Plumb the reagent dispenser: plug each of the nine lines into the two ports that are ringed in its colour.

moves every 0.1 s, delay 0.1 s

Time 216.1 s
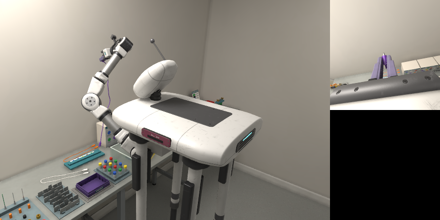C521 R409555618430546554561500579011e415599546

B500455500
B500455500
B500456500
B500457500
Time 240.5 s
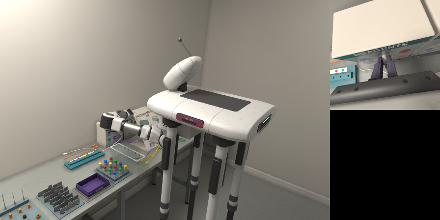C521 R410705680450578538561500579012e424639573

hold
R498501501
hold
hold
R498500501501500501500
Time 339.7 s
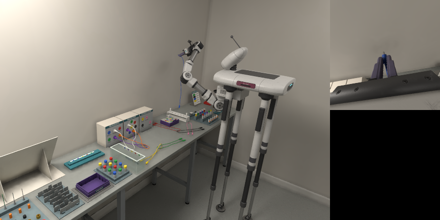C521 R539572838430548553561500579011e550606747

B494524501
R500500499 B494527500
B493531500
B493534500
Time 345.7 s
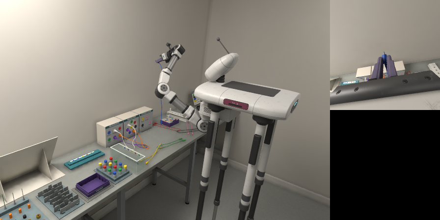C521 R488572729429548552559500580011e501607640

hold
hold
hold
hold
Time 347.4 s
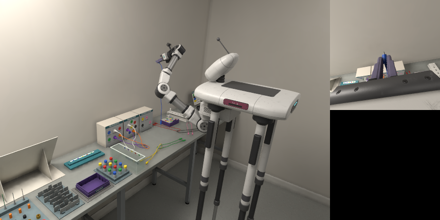C521 R489573729429548552559500580011e501607639

R496539495499501499500e482526490
R492551493e478535486
R487554490498501497500e479535481
R483549488496501496500e485523471
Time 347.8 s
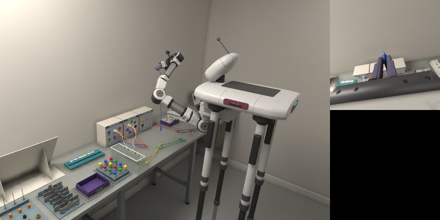C521 R486592726431549552560500580011e493619633

R478541485495501494500e489516470
R473537483494500493500e490518473
R467539482495500493500e492516468
R462544482495500495500e492521466
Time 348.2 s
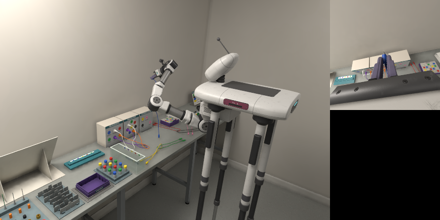C521 R473611718436560549561500580011e489626621

R460549482496500496500
R461553485497500496500
R463557488498500497500
R466557489498500497500e496540480
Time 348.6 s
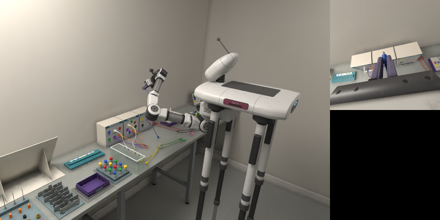C521 R459630712439564546561500580011e487640608

R469556491497500498500e498537483
R473554493496500499500e499534487
R479552494495500500500
R486549496493500501500
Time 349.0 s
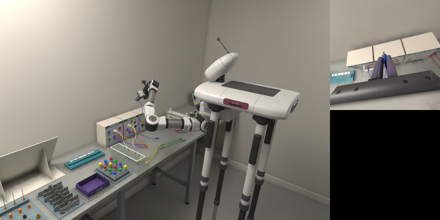C521 R447652708440568543561503580011e487654603

R493548498491500503500
R498546499491500503500e500514502
R502546500491500503500
R503546500491500503500
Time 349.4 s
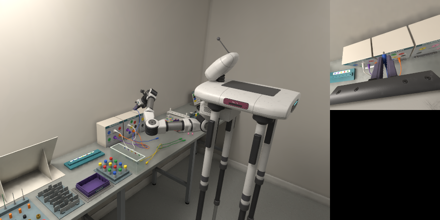C521 R446672707438571534560515578011e487660602

R504544500491499504500
R505546500491499503500e500512508
R504546501491499503500e500513509
R503546502492499503500e501516511
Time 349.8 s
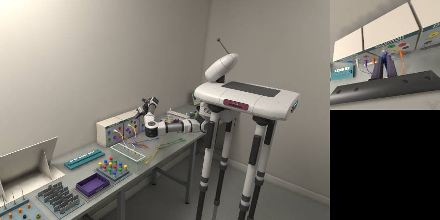C521 R447691708435572524558527576011e487664605

R499545504494500503500
R496544506495500501500
R492542507
R490540507e503519508
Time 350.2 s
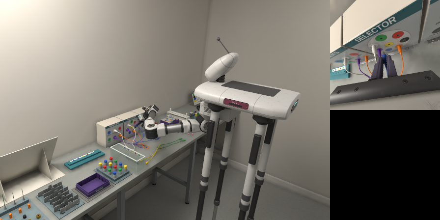C521 R445709710433572518557534574011e487670610

R489536504e503518504
R491531502e503515501
R493523499e503511499
R495515498
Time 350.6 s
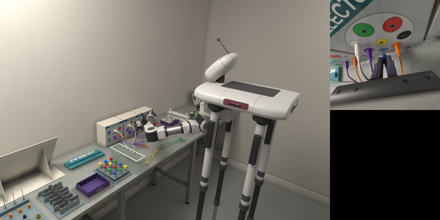C521 R441723710433572518557534575011e488677611

R498507499
hold
R500500500
hold
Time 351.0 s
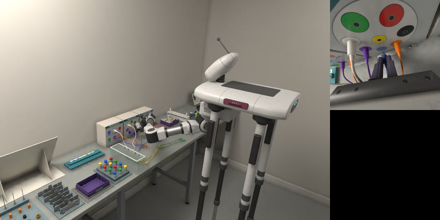C521 R440724710433572518557534575011e489678611

hold
hold
hold
hold
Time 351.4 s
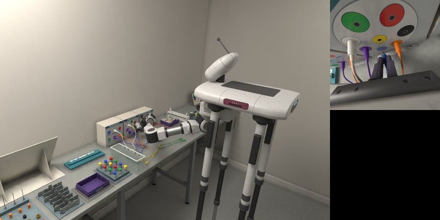C521 R440724710433572518557534575011e489678610

hold
hold
R500500500500500501500
R498500500
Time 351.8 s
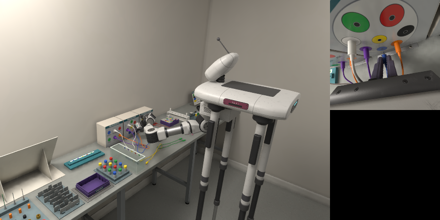C521 R440724710433572518557534575011e489678610

R496499500
R495499501
R495500502
R496500503
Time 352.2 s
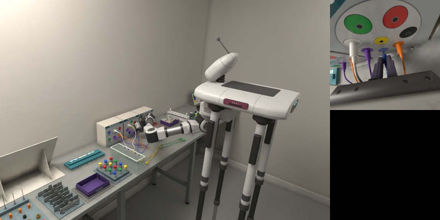C521 R438724710433572518557534575011e489677611

R496500503
R496500503
R495500503
R495500503
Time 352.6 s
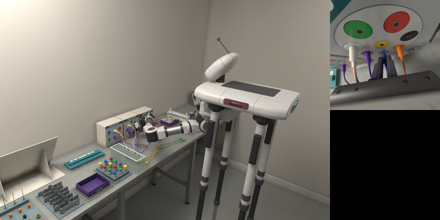C521 R437724711433572518557534575011e488677612

R494500504
R493500504501500501500
R492500505
R492500505
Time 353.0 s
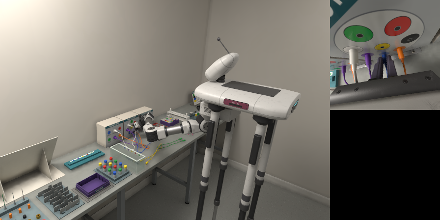C521 R436724712433572518557534575011e488677613

R492500505
R491500506
hold
R499501500500500501500
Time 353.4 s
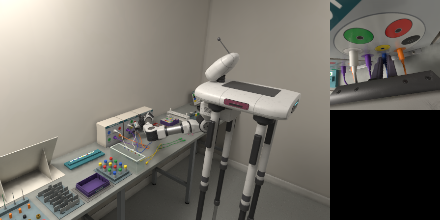C521 R436724712434573517557534575011e488676614

R499501500501501501500
hold
hold
hold
